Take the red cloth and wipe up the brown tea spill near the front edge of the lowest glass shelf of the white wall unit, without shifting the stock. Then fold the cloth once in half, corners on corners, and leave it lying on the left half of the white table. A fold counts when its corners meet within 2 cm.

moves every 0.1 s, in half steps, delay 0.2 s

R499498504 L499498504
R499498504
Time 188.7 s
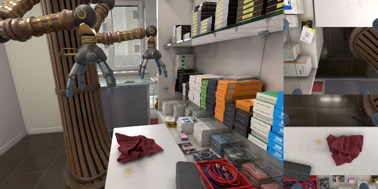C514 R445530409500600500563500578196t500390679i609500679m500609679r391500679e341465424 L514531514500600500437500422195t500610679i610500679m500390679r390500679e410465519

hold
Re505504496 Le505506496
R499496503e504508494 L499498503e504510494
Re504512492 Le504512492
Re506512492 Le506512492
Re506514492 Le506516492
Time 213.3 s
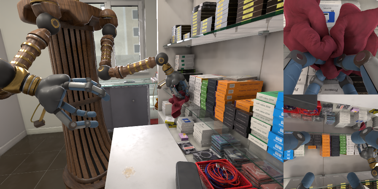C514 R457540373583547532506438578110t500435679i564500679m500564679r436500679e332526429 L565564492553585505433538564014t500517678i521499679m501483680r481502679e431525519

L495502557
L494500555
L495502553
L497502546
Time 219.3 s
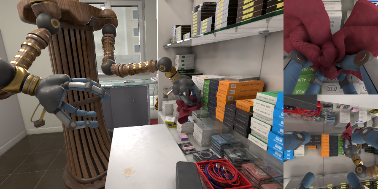C514 R457540373583547531506438578110t500435679i564500679m500564679r436500679e332526430 L572565457564576507438545564014t500517677i520499678m501483680r481502679e441515511

L490496495
L483494489
L483492481
L488492466
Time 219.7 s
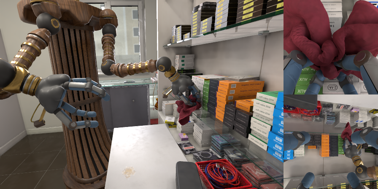C514 R457540373583547531506438578110t500435679i564500679m500564679r436500679e332526429 L571564456564577507438546564014t500517677i521499678m501483680r481502679e440515511

L497494456
L503496450
L506498447
L507498449
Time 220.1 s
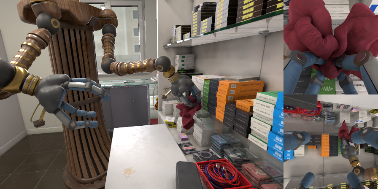C514 R457540373583547531506438578110t500435679i564500679m500564679r436500679e332526430 L569563447564576507438545564014t500517678i521499678m501483680r481502679e441512509

L507498453
L509500465
L513502476
L512502487
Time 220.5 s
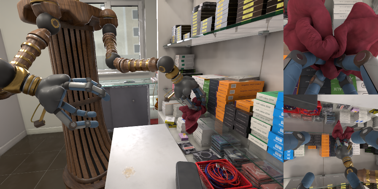C514 R457540373583547531506438578110t500435679i564500679m500564679r436500679e332526430 L571564436564576508438545564014t500517678i521499678m501483680r481502679e450504505

L509500495
L503500501
hold
hold
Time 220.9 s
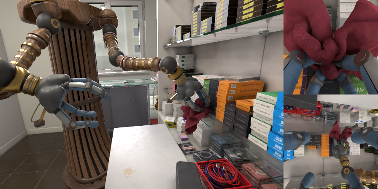C514 R457540373583547531506438578110t500435679i564500679m500564679r436500679e332526430 L573564433564576507438545564014t500517678i521499678m501483680r481502679e456500504

hold
hold
hold
hold
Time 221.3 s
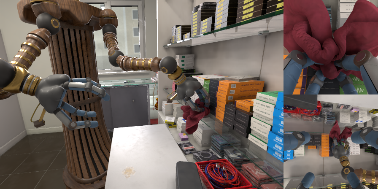C514 R457540373583547531506438578110t500435679i564500679m500564679r436500679e332526430 L573564433564576507439546564014t500517678i521499678m501483680r481502679e456500504

hold
hold
hold
hold
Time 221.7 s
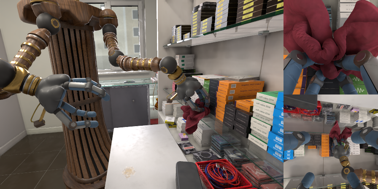C514 R457540373583547531506438578110t500435679i564500679m500564679r436500679e332526430 L573564433564576507439546564014t500517678i521499678m501483680r481502679e456500504

hold
hold
hold
L501500504
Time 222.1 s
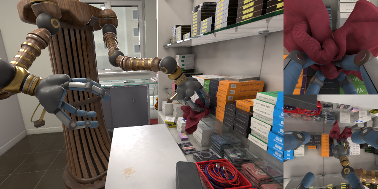C514 R457540373583547531506438578110t500435679i564500679m500564679r436500679e332526430 L573564433564576507439546564014t500517678i521499678m501483680r481502679e456500504

L504500505
L505498507
L505498507
hold
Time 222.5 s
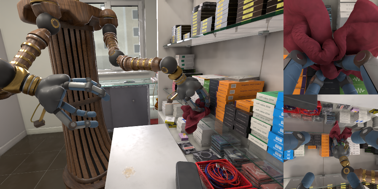C514 R457540373583547531506438578110t500435679i564500679m500564679r436500679e332526430 L573564433564576507439546564014t500517678i521499678m501483680r481502679e456500504

L505500507
L505500507
L503498508
L501500510
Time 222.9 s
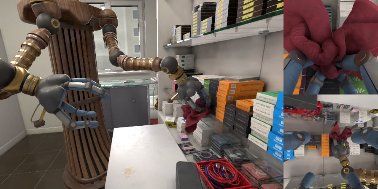C514 R457540373583547531506438578110t500435679i564500679m500564679r436500679e332526430 L574564433564576507438546564014t500517678i521499678m501483680r481502679e457500504

L501500515
L502498516
L502500516
L502500516
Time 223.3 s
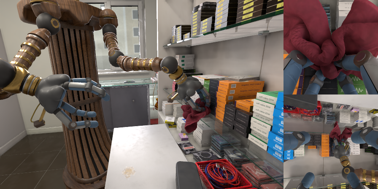C514 R457540373583547531506438578110t500435679i564500679m500564679r436500679e332526430 L574564434564576507439546564014t500517678i521499678m501483680r481502679e456501504

L502500516
L501500515
L501500515
L502500512
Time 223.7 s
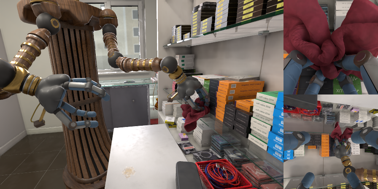C514 R457540373583547531506438578110t500435679i564500679m500564679r436500679e332526430 L574564437564577507439546564014t500517678i521499678m501483680r481502679e454503505

hold
hold
hold
hold
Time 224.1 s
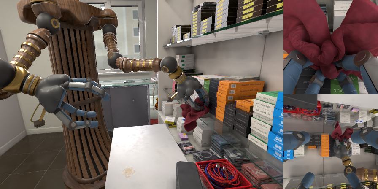C514 R457540373583547531506438578110t500435679i564500679m500564679r436500679e332526430 L574564438564576507439546564014t500517678i521499678m501483680r481502679e454504505

hold
hold
hold
hold
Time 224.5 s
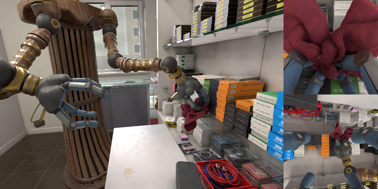C514 R457540373583547531506438578110t500435679i564500679m500564679r436500679e332526430 L574564438564576507439546564014t500517678i521499678m501483680r481502679e454504505

hold
hold
hold
hold
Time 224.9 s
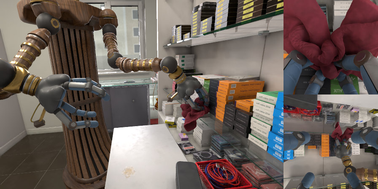C514 R457540373583547531506438578110t500435679i564500679m500564679r436500679e332526430 L574564438564576507439546564014t500517678i521499678m501483680r481502679e454504505

hold
hold
hold
hold
